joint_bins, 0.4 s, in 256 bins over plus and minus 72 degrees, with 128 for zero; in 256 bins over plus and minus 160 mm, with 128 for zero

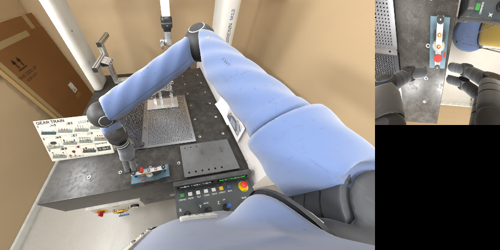R joints 96 2 -110 115 -70 -3 25, 521 157 200, 0 -1 -100, -100 7 0, 40, tips 0 -32 159, 15 30 160, -15 30 160. Torso joints 922. Base. Camera 133 -24 873, 63 -19 -75, -28 -96 0

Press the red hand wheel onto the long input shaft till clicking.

done
